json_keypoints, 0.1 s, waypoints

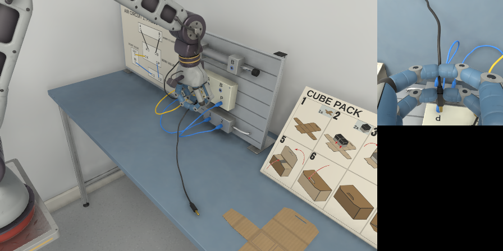R 872 -101 182, 14 -4 -99, -12 99 -6, 0, tips 18 -7 131, 18 5 131, -18 11 129, -18 -11 129. Base. Camera 333 -640 635, 57 59 -57, 74 -67 5
{"arm": {"points": [855.1, -96.5, 301.1, 873.4, -111.2, 183.0, 871.0, -91.4, 181.9], "thumb": [18.1, -6.9, 131.2], "index": [18.4, 4.9, 130.8], "middle": [-18.4, 10.9, 128.9], "ring": [-18.4, -11.4, 129.2]}, "base": [0.0, 0.0, 0.000]}

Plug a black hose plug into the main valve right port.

{"arm": {"points": [931.0, -83.6, 300.9, 930.1, -94.8, 180.9, 930.5, -73.9, 180.8], "thumb": [17.9, 15.9, 110.7], "index": [18.4, -26.7, 100.1], "middle": [-18.4, -18.5, 104.4], "ring": [-18.4, 18.5, 104.7]}, "base": [0.2, 0.0, 0.000]}
